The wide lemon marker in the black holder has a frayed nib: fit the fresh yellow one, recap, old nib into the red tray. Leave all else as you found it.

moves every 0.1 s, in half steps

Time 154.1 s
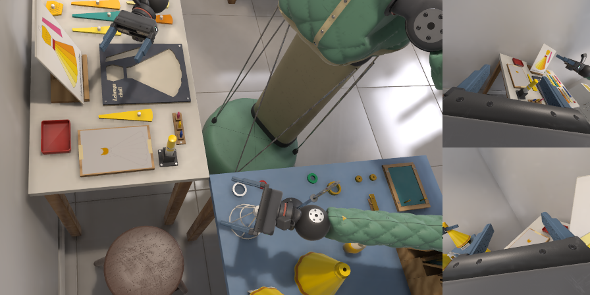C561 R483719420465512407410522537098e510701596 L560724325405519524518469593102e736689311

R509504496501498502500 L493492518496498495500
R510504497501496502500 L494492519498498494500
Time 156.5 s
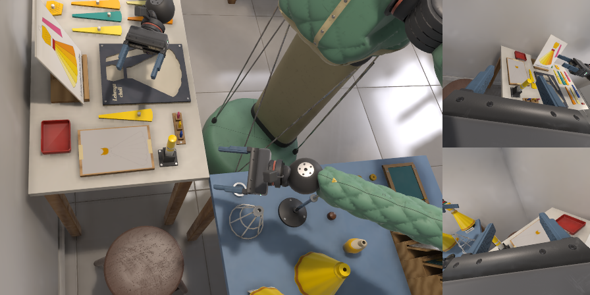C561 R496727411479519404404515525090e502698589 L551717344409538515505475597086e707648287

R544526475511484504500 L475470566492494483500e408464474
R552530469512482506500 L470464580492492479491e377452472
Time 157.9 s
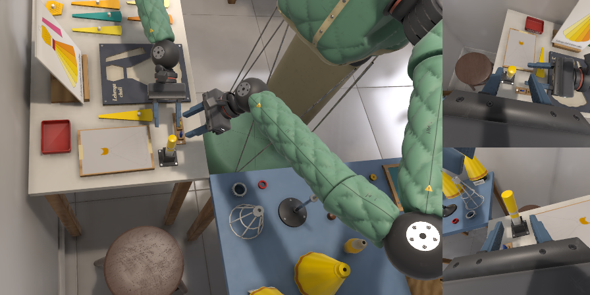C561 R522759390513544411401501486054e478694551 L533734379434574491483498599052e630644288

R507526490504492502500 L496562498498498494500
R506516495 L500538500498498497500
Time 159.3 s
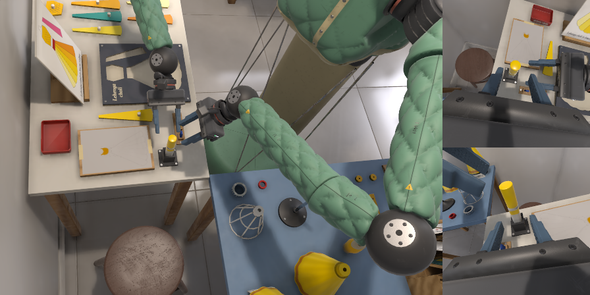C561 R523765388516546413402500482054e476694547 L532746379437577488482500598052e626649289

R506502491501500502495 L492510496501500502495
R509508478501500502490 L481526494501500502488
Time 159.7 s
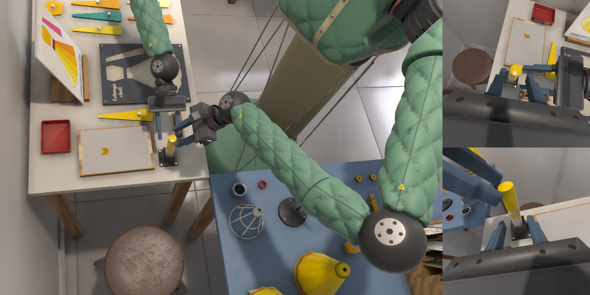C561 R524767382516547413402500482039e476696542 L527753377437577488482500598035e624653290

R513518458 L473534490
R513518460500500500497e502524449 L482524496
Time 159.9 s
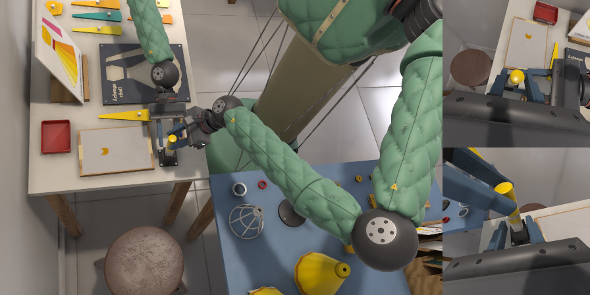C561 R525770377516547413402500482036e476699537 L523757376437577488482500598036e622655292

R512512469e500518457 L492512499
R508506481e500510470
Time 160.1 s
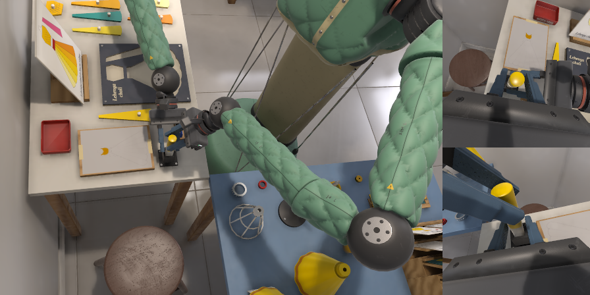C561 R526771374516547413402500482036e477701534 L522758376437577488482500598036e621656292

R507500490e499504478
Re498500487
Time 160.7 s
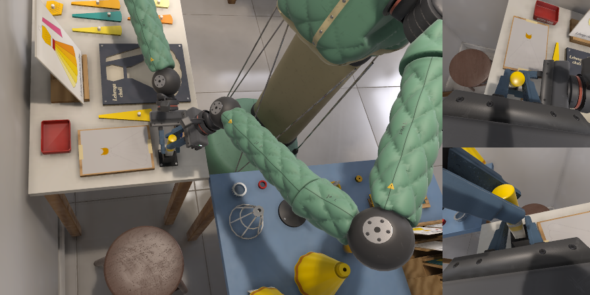C561 R526772374516547413402500482025e477702532 L523758376437577488482500598024e621656292

hold
hold
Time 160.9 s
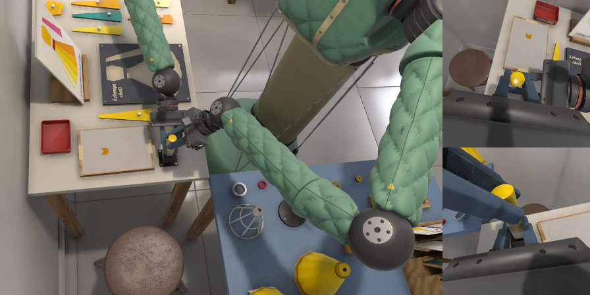C561 R526772374516547413402500482023e477702532 L523758376437577488482500598024e621656292

hold
L502494499
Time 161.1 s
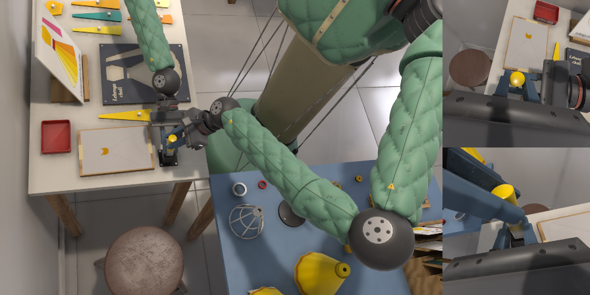C561 R526772374516547413402500482023e477702532 L523758376437577488482500598024e621656292

L502486499
L503474500
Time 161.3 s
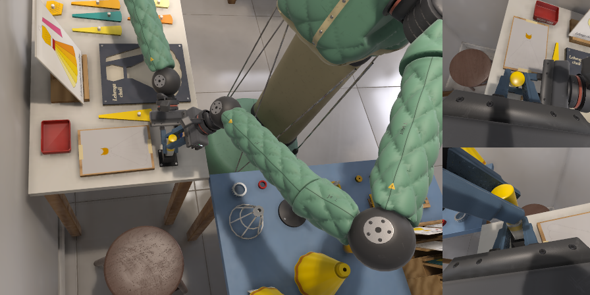C561 R526771373516547413402500482023e476701532 L523757376437577488482500598024e621656292

L501464502
L503458500
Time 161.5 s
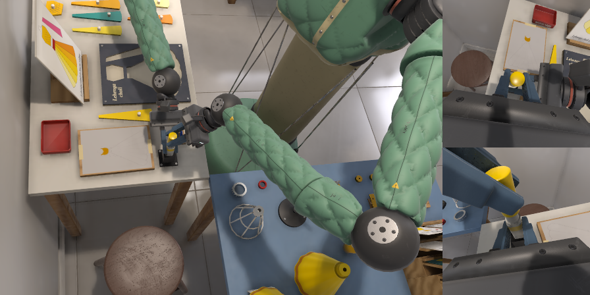C561 R526772374516547413402499482023e477702532 L522753376437577488482500598024e621653291

L506454501
R503498500500500500517 L510450500
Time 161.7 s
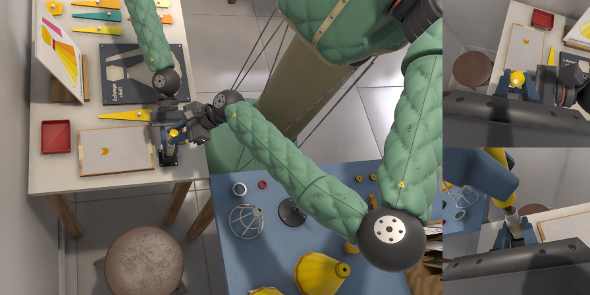C561 R526772374516547413402499482023e477702532 L523748376437577488482500598024e622650291

L528464501
R503496500 L551484504
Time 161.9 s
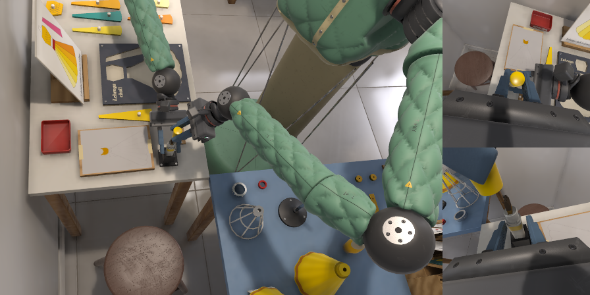C561 R526772374516547413402500482040e477702532 L526745376437577488482500598024e624647290

R503486500504500499500e486482485 L570502503
R502474503508500501500 L577518502
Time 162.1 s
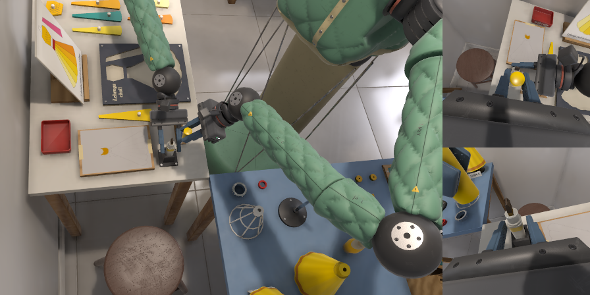C561 R526770374516549414402500482040e476700532 L534745377437577488482500598024e629649288

R500460507512500503500 L560548503
R499450508517500502495 L537578502e511554504
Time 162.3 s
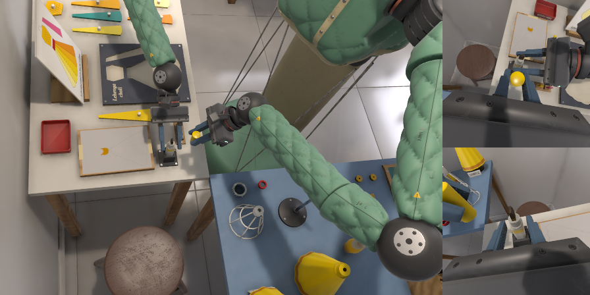C561 R526767375515552416402500482040e472695530 L539749377437577488482500598024e633653287

R501444504518498504500 L516598501
R501448502517498502497 L506604501
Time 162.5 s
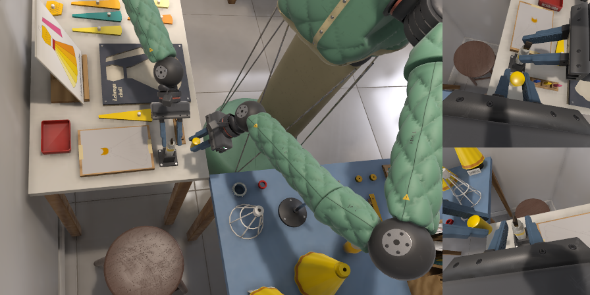C561 R526760375515559420402500481034e467685526 L541763377437577488482500598024e633660289

R502458499514500502500 L503600500
R503474500508500501500 L503584500
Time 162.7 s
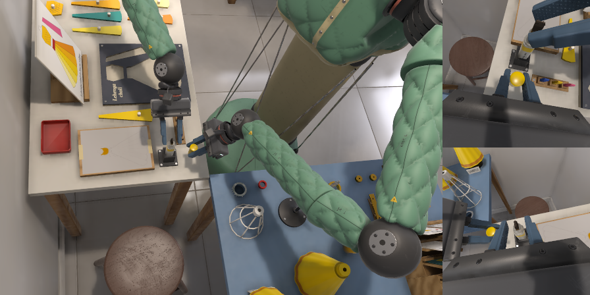C561 R526756375514562423402500482034e464677522 L541774377437577488482500598024e633668290

R504486502504500502500 L504562502
R504494502 L502534503
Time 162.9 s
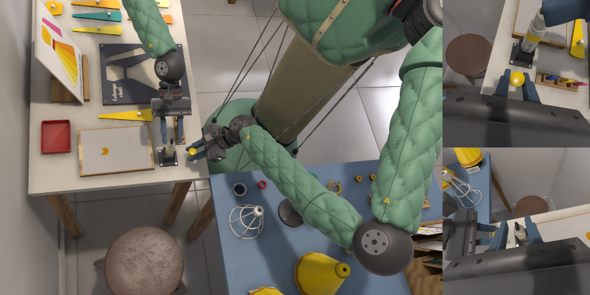C561 R526755375514563424402500482034e464675521 L541780377437577488482500598024e633673292

L501512502
L501502502
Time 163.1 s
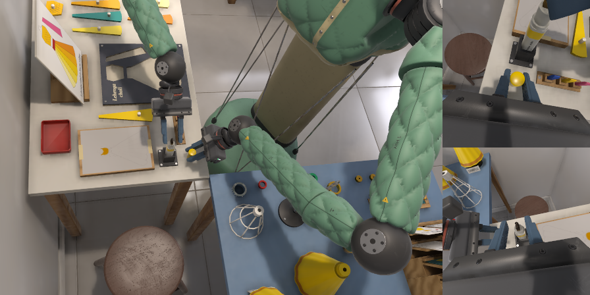C561 R526755375514563424402500482034e463675521 L541781377437577488482500598024e633674292

hold
hold
R503500500500500500481 L503504500
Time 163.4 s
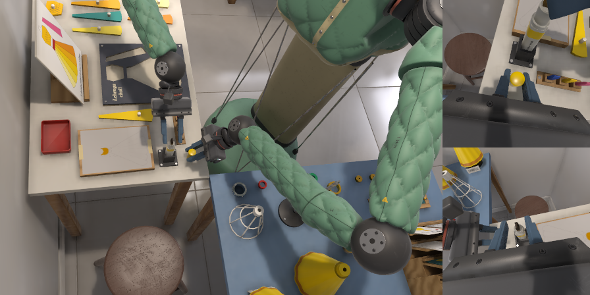C561 R526755375514563424402500482034e463675521 L541781377437577488482500598024e633674292

R503502500 L503510500
L503512500
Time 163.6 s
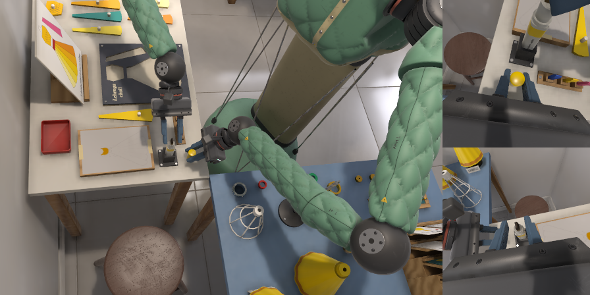C561 R526756375514563424402500482022e464675521 L541783377437577488482500598024e633675293

L503510500
hold
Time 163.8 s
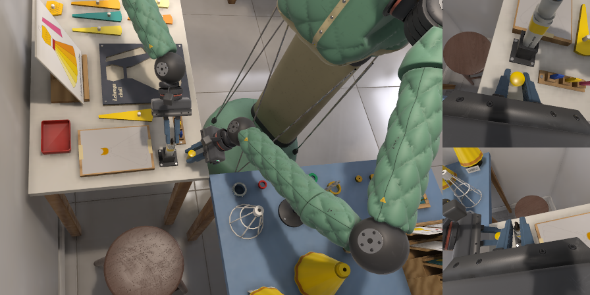C561 R526756375514563424402500482015e464675521 L541784377437577488482500598024e633676293

hold
hold
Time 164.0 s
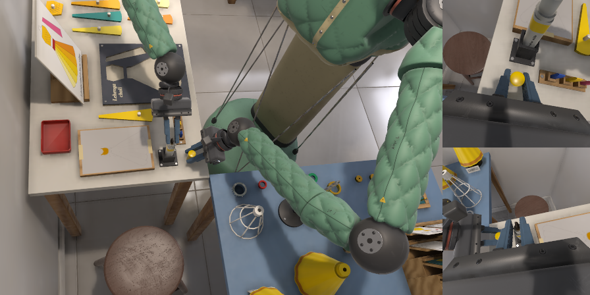C561 R526756375514563424402500482015e464675521 L541784377437577488482500598024e633676293

R501498502500500500485 L500498500500500500518
hold
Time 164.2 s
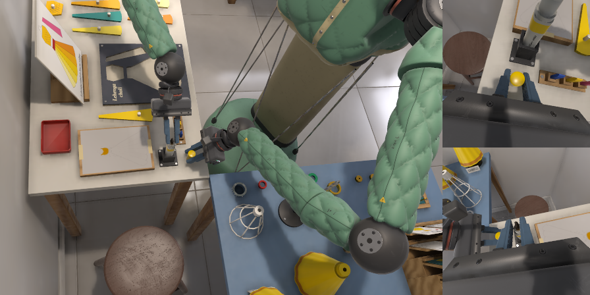C561 R526756375514563424402500482014e464675521 L541784377437577488482500598025e633676293

R503498500
hold
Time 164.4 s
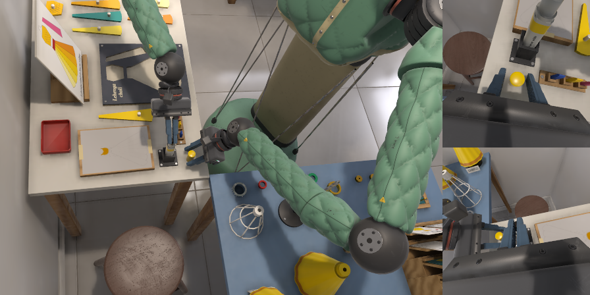C561 R526756375514563424402500482005e464675521 L541784377437577488482500598042e633676293

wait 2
R503490500 L507490502e494490499
R503478500 L512478503e499484496
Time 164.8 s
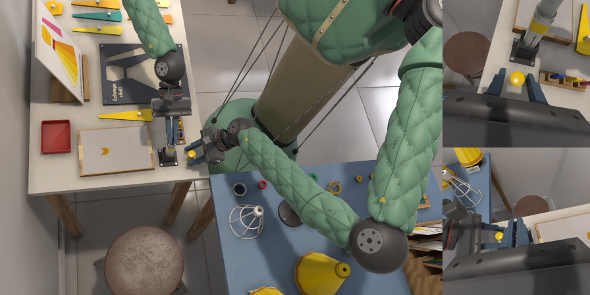C561 R526755375514563424402500482005e463675521 L541784377437577488482500598042e633676293

R501466502 L518462504500500500503e506476491
R501460504 L526448505
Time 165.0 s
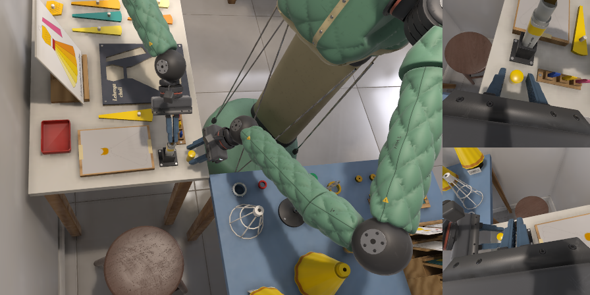C561 R526753375514563424402500482005e463673521 L542782377437577488482500598042e634673292

R494462515500496500500 L524444515
R482478533500490500500 L514456529
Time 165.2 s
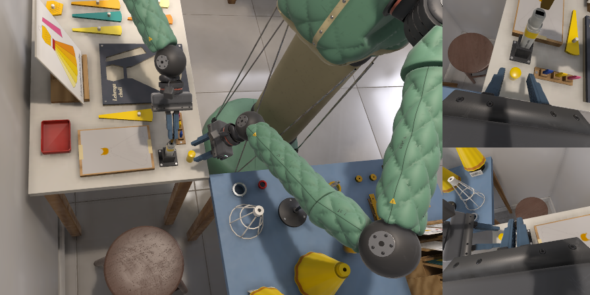C561 R525748376515563424402500481005e462668522 L545774378437577488482500598045e635670291

R468498554500484500500 L497474550498500501490
R458514571502480499500 L481490572
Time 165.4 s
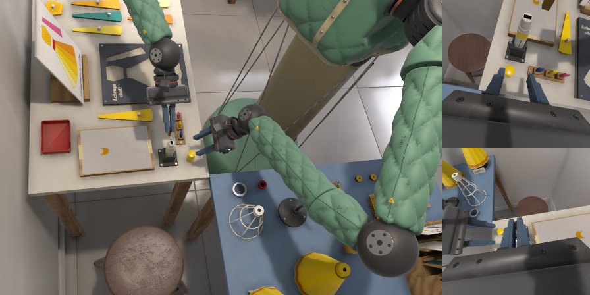C561 R522748382519563425403500475005e461662527 L545771383437576488482500598045e632671292

R458528577503478500500 L473498588500500503482
R462536569503478500500 L473500590e419542546
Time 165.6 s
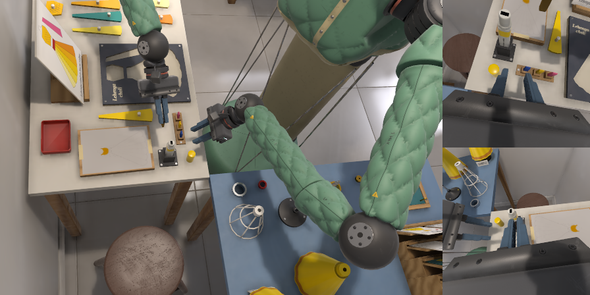C561 R518750388524563426405500470005e460653530 L543771390437576488482500598033e624676296

R472534553503482500500 L473504578500500503497
R482522533503488500500 L473512550
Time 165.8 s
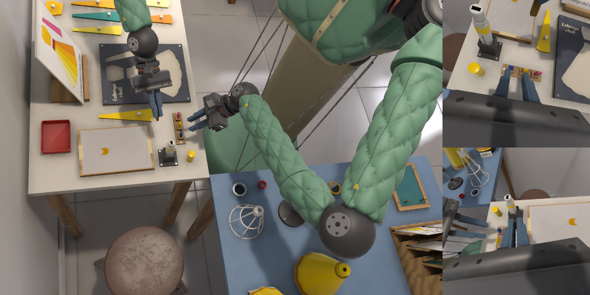C561 R513755396530564429408500461005e459646530 L539772401436576488482500598024e616681301

R493512518 L473522528
L473526508
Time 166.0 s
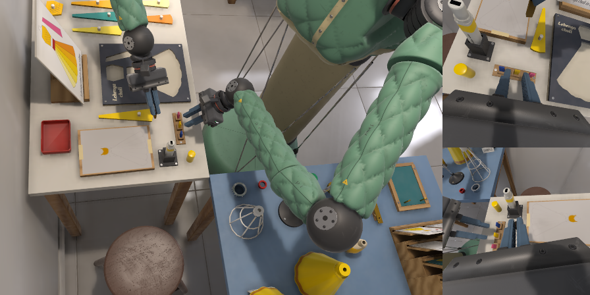C561 R512756398532564430409501459005e459643529 L536775405436575488481500598024e612684304

L476526498
L480522497
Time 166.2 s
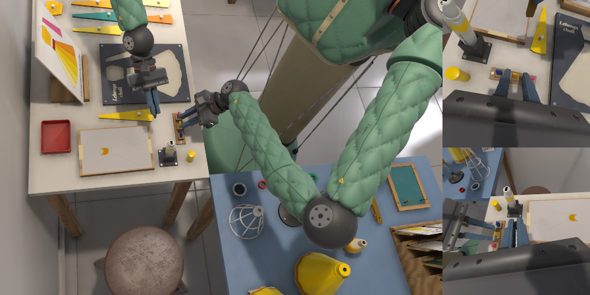C561 R512757398532564430409501459005e459643529 L533777405435575488481500598024e611685305

L489514498
L496504498
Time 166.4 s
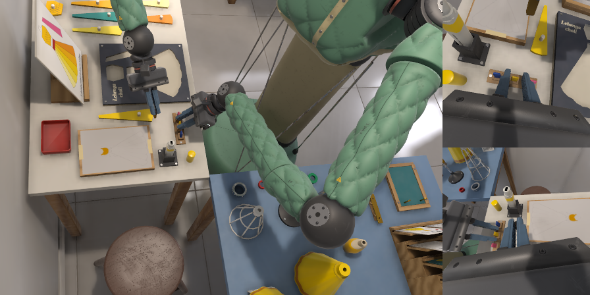C561 R512757399532564430409501459005e459643529 L531780405435575488482500598024e610686306

hold
hold
hold
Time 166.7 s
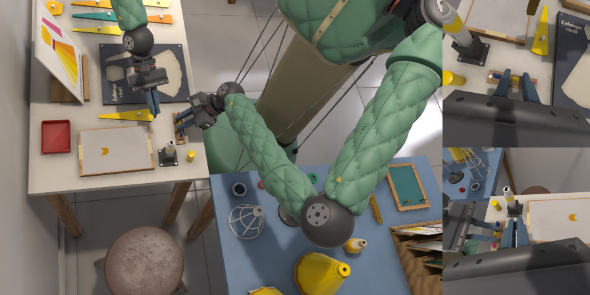C561 R512757399532564430409501459005e459643529 L531780404435575488482500598024e610686306

L503498500500500500495
L502500499500502500476
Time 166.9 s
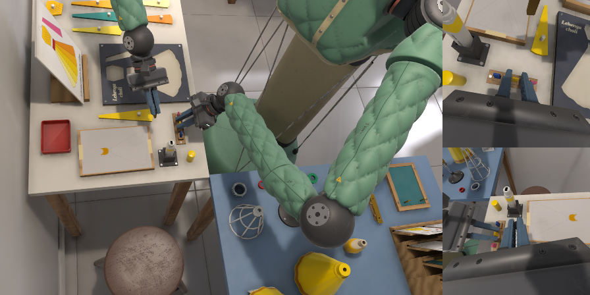C561 R512756398532564430409501459005e459643529 L531780404435575488482500598011e610686306

hold
L502500499500500500500
hold
L503498500
